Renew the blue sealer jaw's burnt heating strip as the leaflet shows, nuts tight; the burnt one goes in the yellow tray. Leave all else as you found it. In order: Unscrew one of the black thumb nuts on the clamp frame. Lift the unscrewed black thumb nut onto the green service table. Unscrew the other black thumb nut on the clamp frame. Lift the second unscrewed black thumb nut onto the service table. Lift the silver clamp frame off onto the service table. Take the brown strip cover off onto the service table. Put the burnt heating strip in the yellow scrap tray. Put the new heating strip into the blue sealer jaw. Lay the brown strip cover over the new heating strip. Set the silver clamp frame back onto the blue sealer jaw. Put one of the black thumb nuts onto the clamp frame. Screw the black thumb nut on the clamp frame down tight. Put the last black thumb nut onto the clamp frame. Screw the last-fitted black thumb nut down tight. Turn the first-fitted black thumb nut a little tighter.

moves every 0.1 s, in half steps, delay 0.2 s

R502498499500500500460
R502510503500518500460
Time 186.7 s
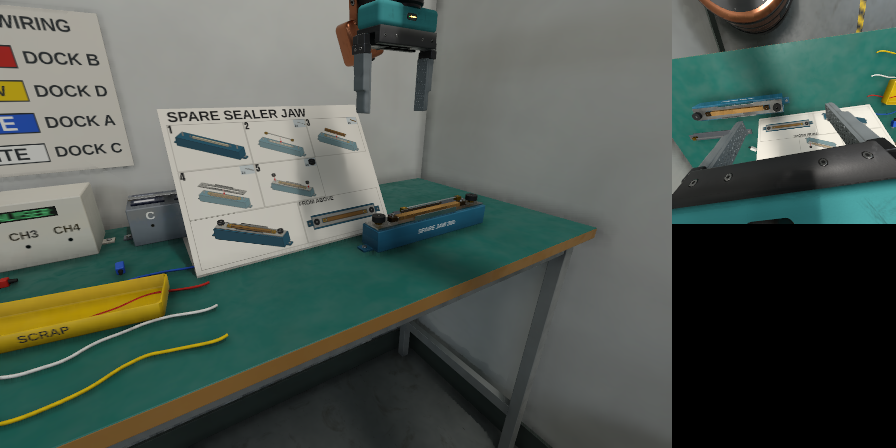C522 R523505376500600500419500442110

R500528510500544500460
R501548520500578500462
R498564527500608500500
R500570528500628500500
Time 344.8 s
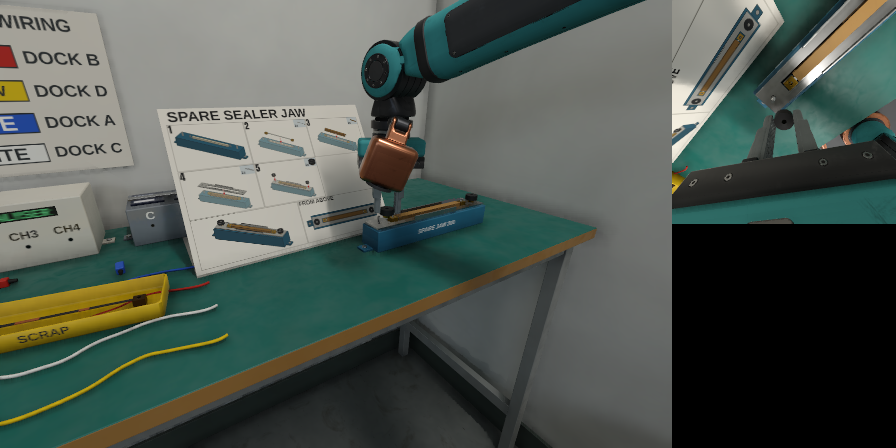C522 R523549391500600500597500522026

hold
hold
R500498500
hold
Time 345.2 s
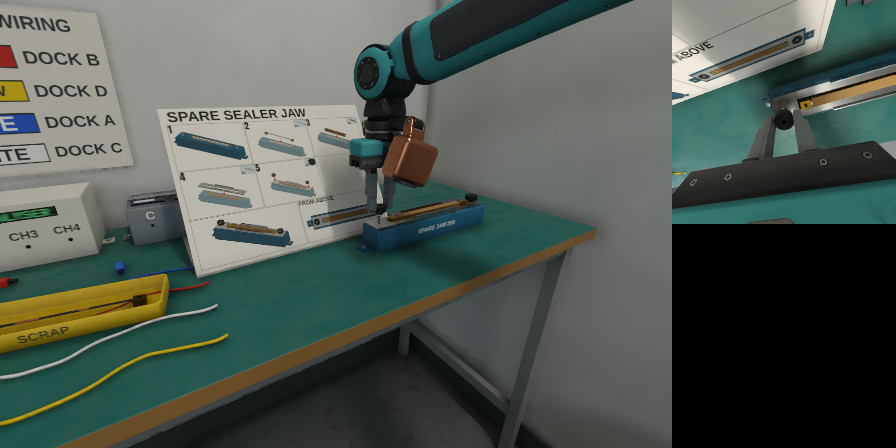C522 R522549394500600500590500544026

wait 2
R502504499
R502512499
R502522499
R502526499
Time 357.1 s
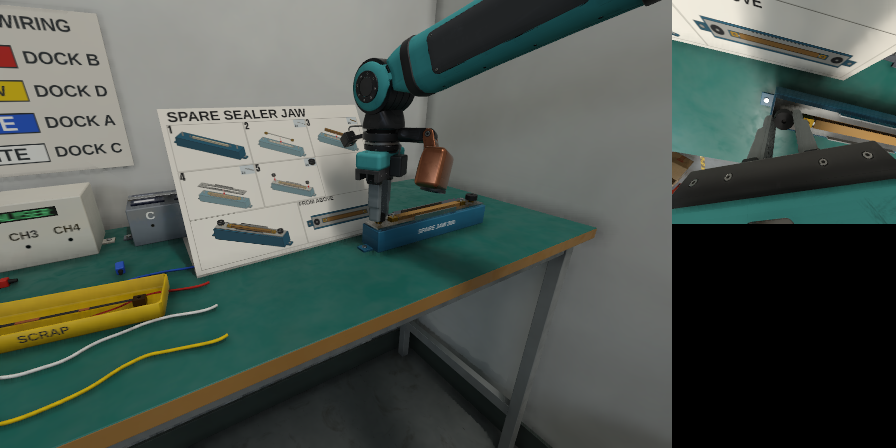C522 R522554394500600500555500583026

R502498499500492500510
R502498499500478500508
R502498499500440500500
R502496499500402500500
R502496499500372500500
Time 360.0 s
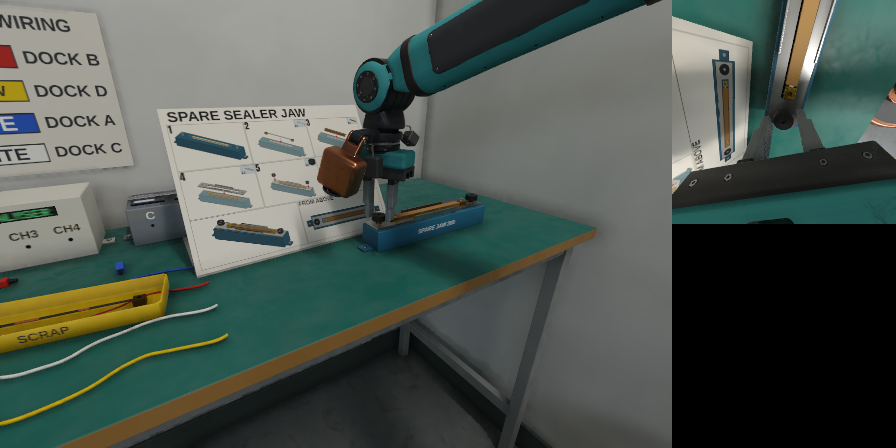C522 R522554394500600501592500460034

R500498500499358498500
R502498499499396498500
R502498499500440500500
hold
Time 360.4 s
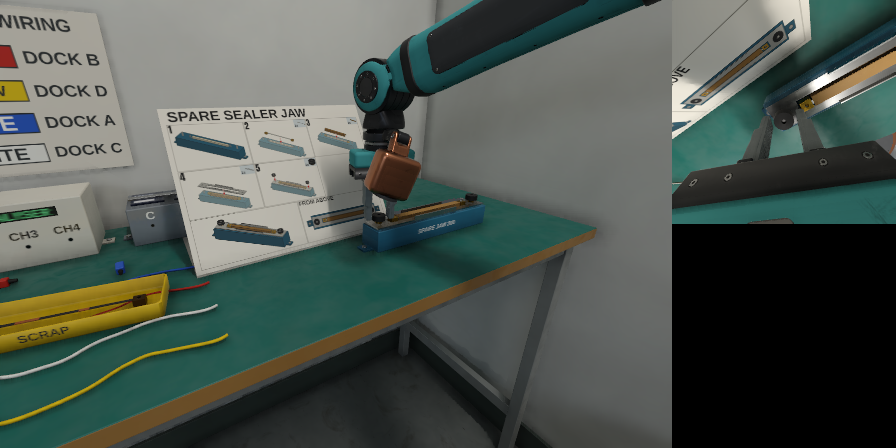C522 R522554394500600500594500534034

hold
hold
hold
R502496499500508500483
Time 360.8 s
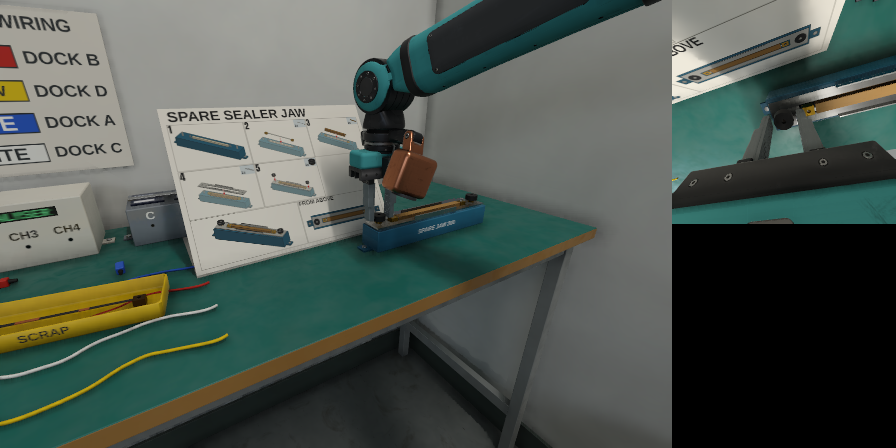C522 R522554394500600500590500544034

R502496499500522500500
R502496499500560500500
R502496499500598500500
R502496499500628500500
R502496499500644500500
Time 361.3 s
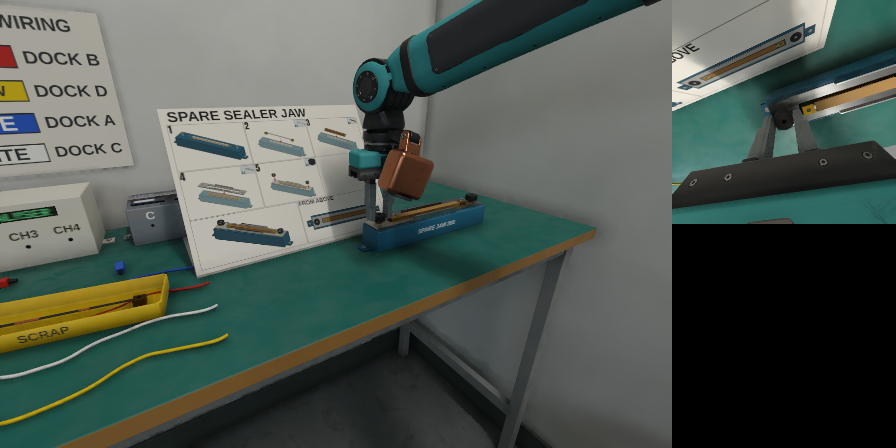C522 R522554394500600500596500529026

R502496499500648500500
R502498499500650500500
R502498499500650500500
R502498499500650500500
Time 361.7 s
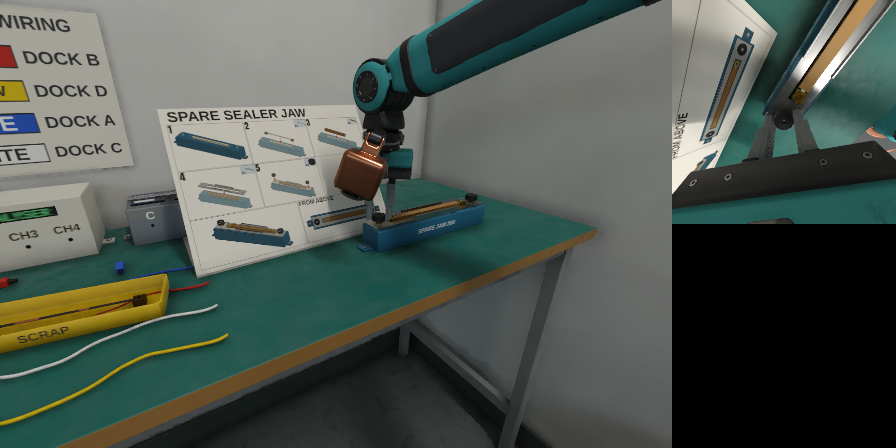C522 R522554394500600500589500455026

R502498499500650500500
R502496499500650500500
R502496499500650500500
R502498499500650500500
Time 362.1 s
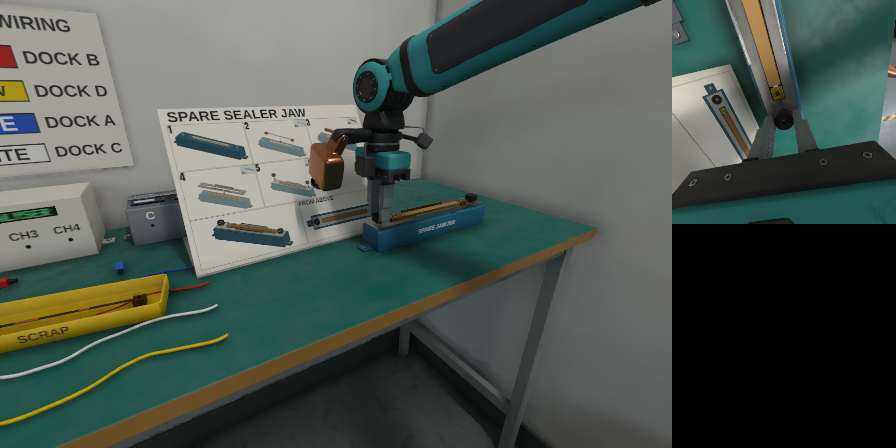C522 R522554394500600500518500402026

R502498499500650500500
R502498499500650500500
R502498499500650500500
R502496499500648500500
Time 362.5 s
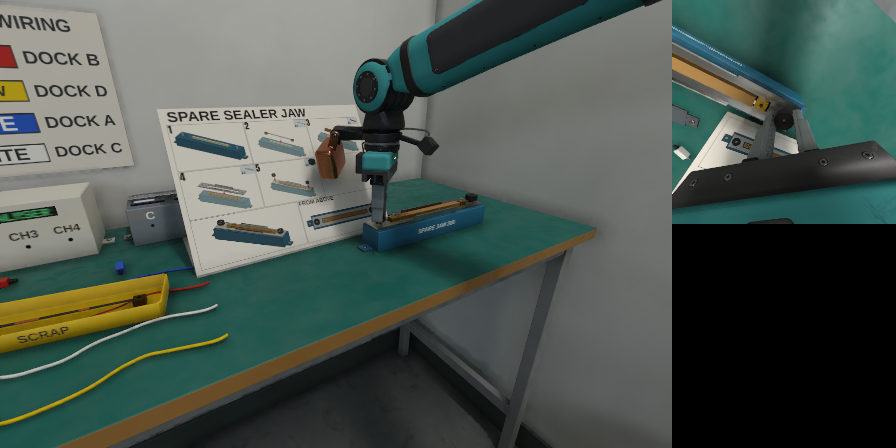C522 R522554394500600500450500414026

R502498499500650500500
R502498499500650500500
R502498499500650500500
R502498499500650500500
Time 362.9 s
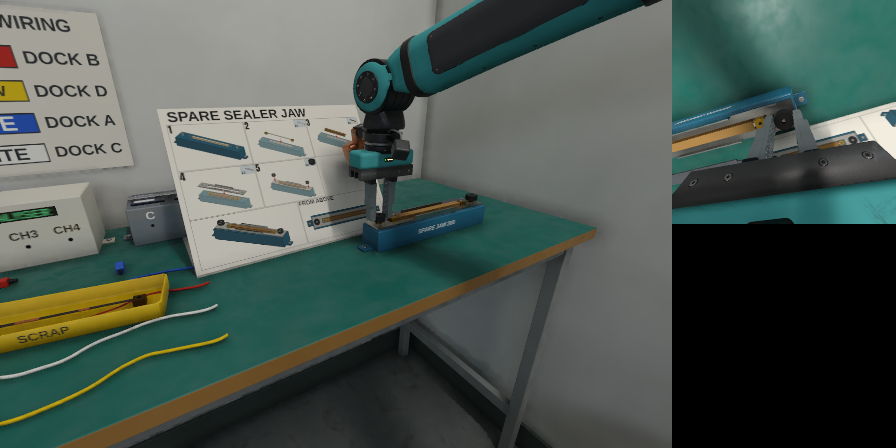C522 R522555394500600500403500477026

R502498499500650500500
R502498499500650500500
R502498499500650500500
R502498499500650500500
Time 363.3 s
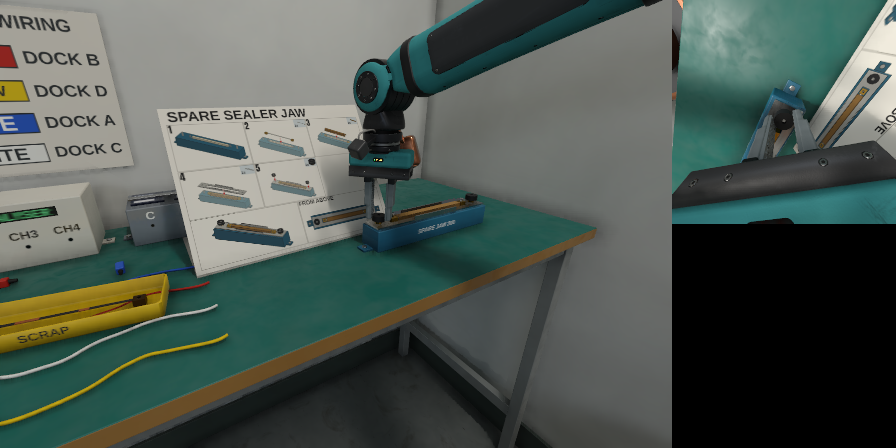C522 R522555394500600500422500563026

R502498499500650500500
R502498499500650500500
R502498499500650500500
R502496499500642500500
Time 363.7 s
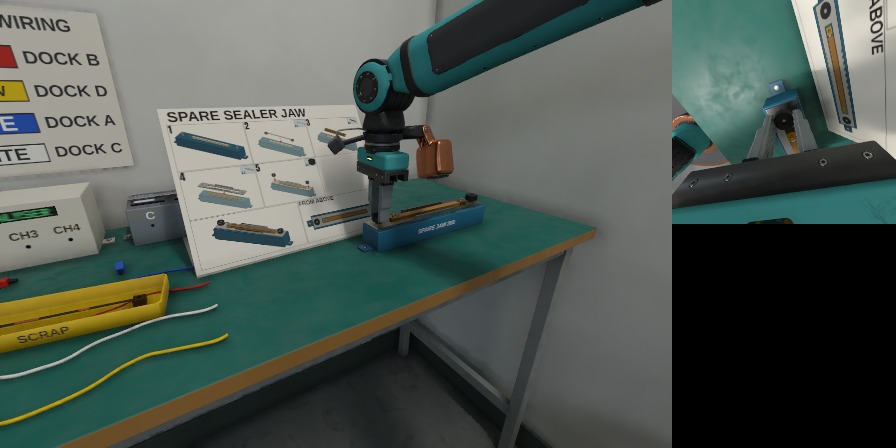C522 R522555394500600500492500600026

R502496499500604500500
R502496499500560500500
hold
hold
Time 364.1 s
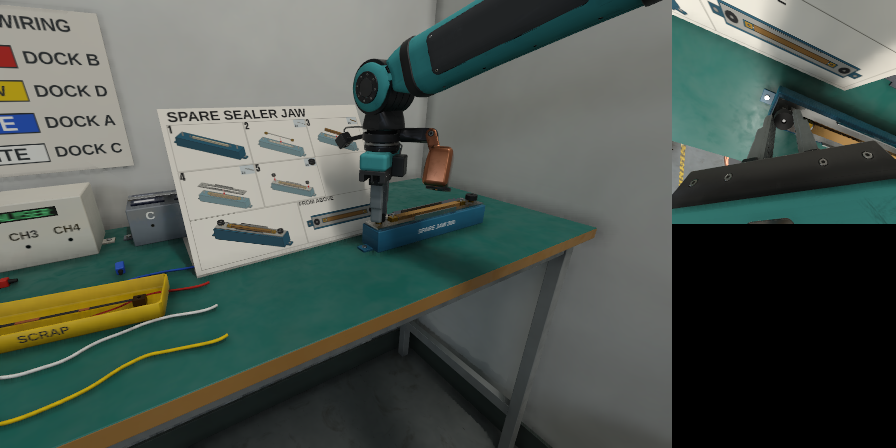C522 R522555394500600500550500586026

hold
hold
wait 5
R502494499500492500510
R502494499500478500508
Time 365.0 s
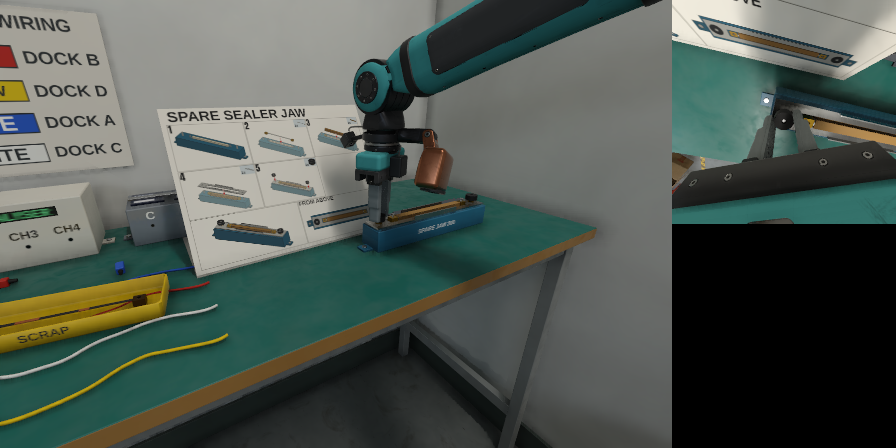C522 R522555394500600500555500583026

R502496499500440500500
R502498499500402500500
R502500499500372500500
R502498499500358500500
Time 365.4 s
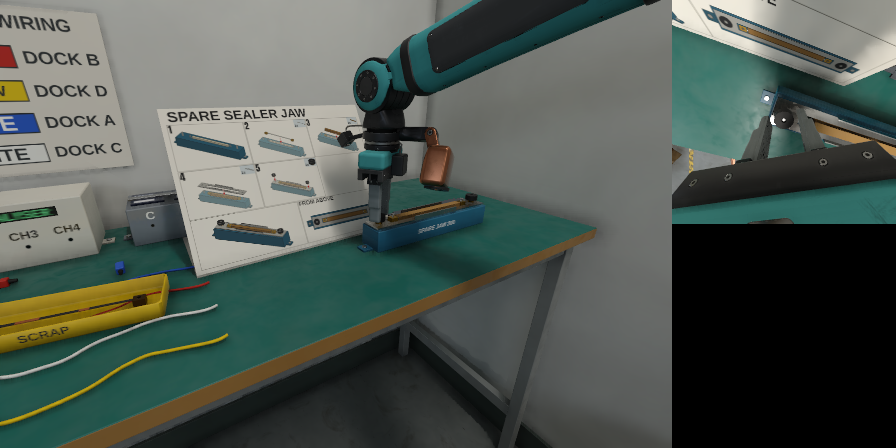C522 R522554394500600500534500594035

R502498499500352500500
R502498499500350500500
R502498499500350500500
R502498499500350500500
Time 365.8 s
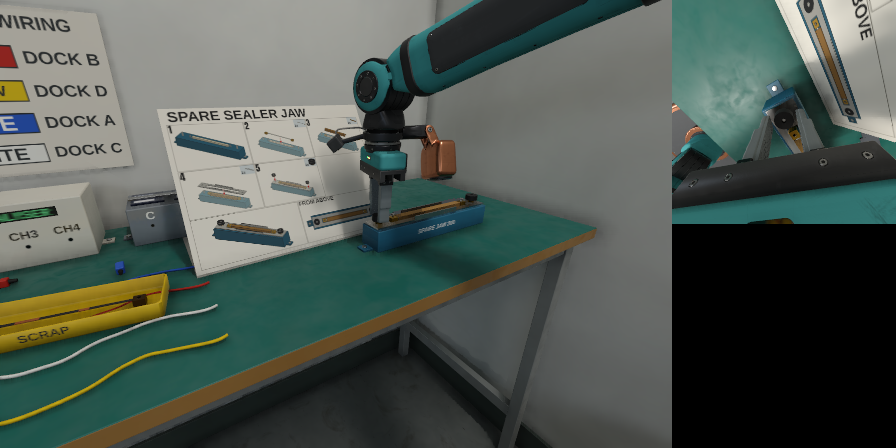C522 R522554394500600500449500586034

R502496499500350500500
R502496499501350502500
R502498499501350502500
R502498499501350502500
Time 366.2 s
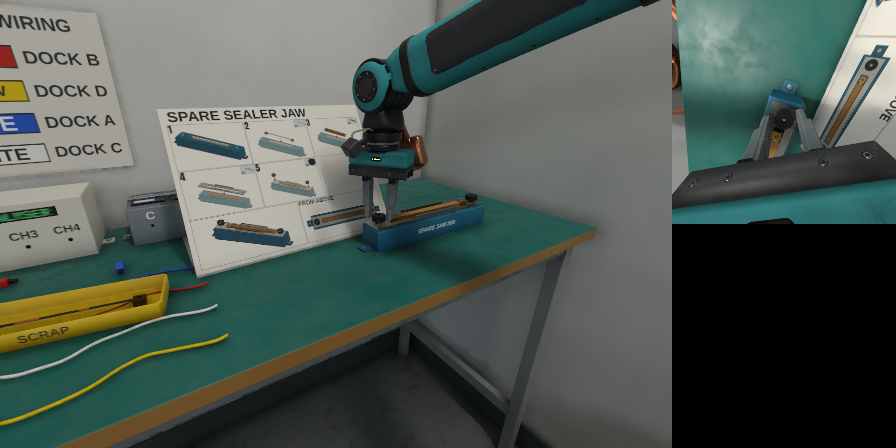C522 R522554394500600500402500521034

R502498499500350500500
R502498499500350500500
R502498499500350500500
R502498499500350500500
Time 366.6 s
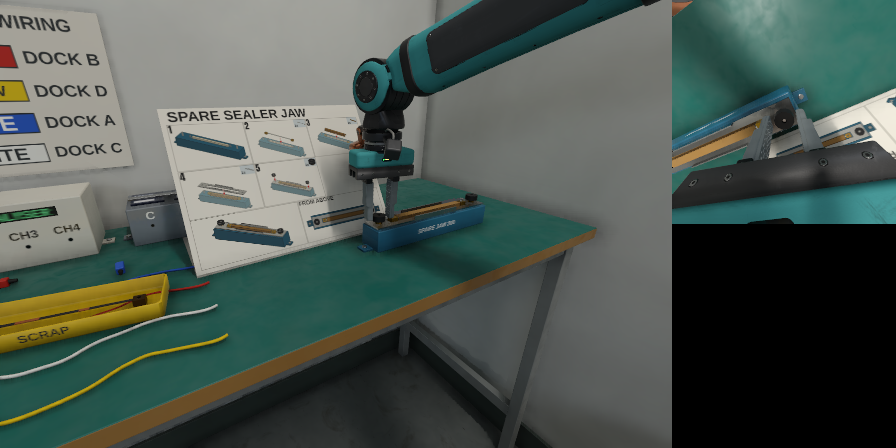C522 R522554394501600500417500444034

R502498499498350501500
R502498499498350501500
R502498499498352501500
R502498499500352500500
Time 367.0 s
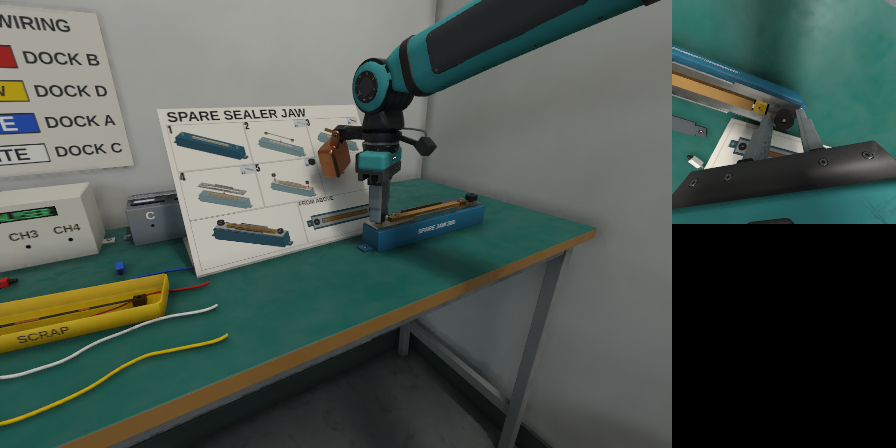C522 R522554394500600500474500403034

R502496499500352500500
R502496499500350500500
R502498499498350501500
R502498499498350501500
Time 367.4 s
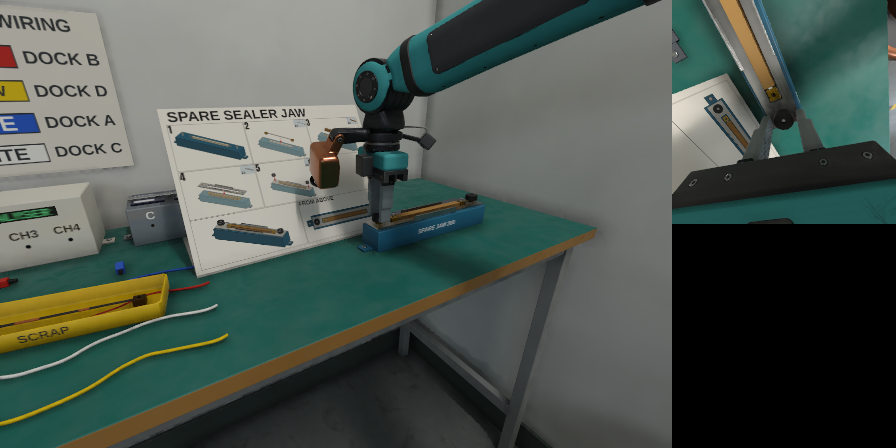C522 R522554394500600500552500415034

R502498499500350500500
R502498499500350500500
R502498499500350500500
R502498499499358498500
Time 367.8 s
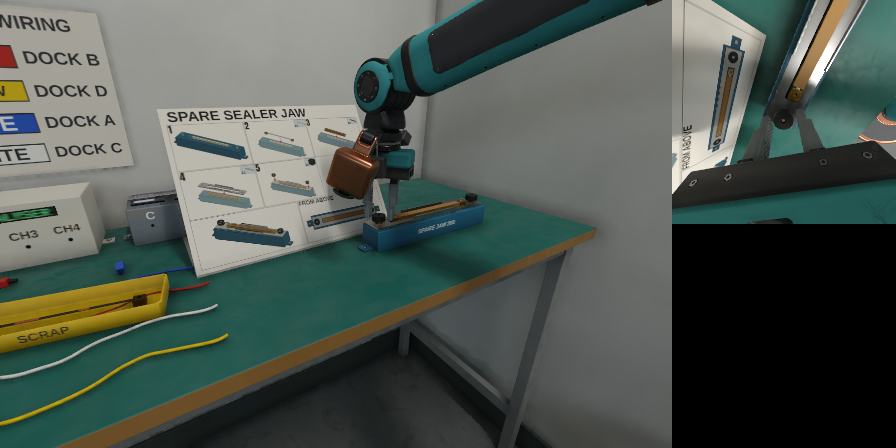C522 R522554394500600500598500479034

R500498500499396498500
R500498500500440500500
R500498500500476500500
hold
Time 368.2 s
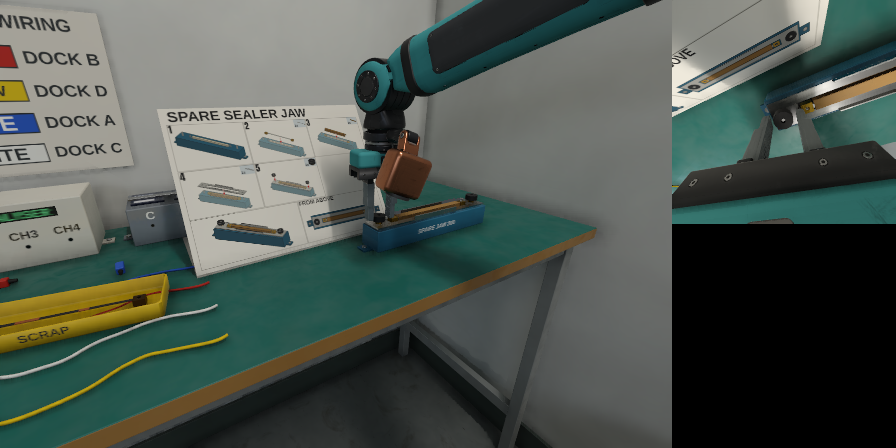C522 R522554394500600500591500541034

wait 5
R500498497
hold
hold
R502498499500508500483
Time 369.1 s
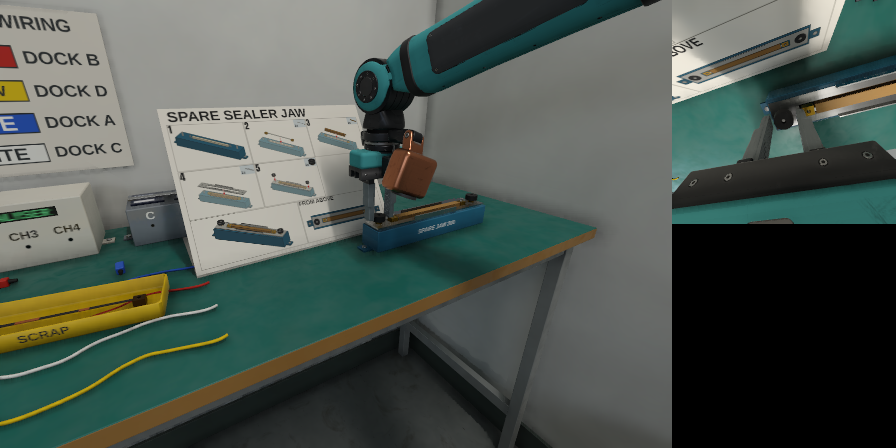C522 R522554394500600500590500544034

R502498499500522500500
R502498499500558500500
R502498499500598500500
R502498499500628500500
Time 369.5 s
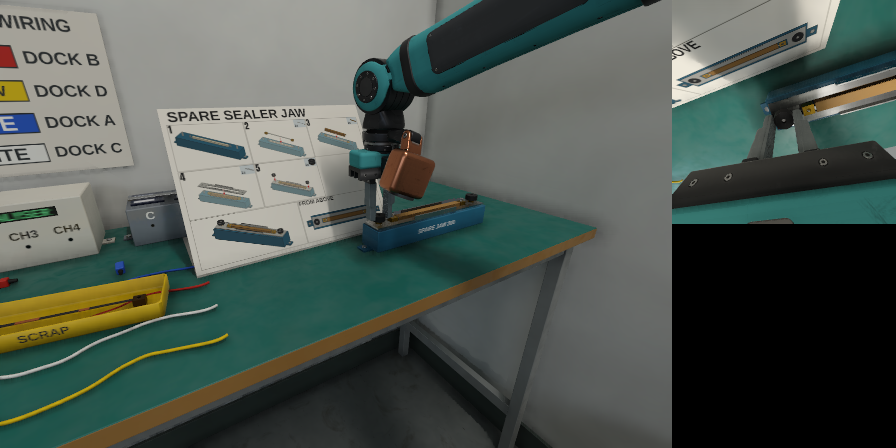C522 R522554394500600500594500535026

R502498499500644500500
R502498499502648499500
R502498499502650499500
R502498499500650500500
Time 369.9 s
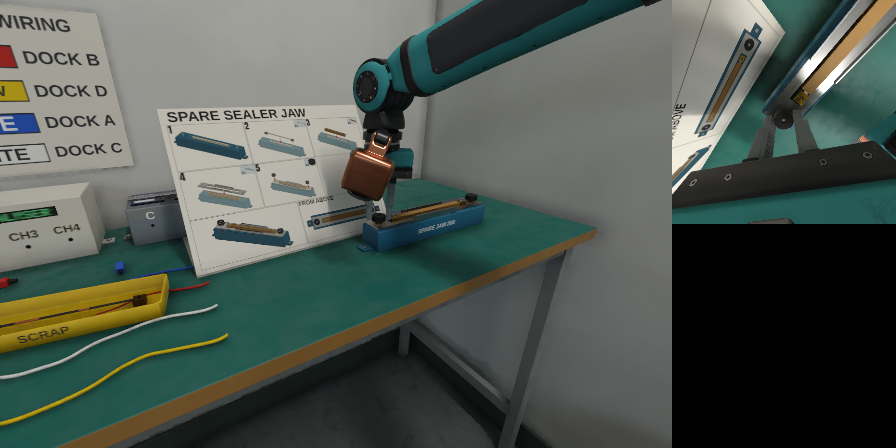C522 R522554394500600500589500455026

R502498499500650500500
R502498499500650500500
R502498499500650500500
R502498499500650500500
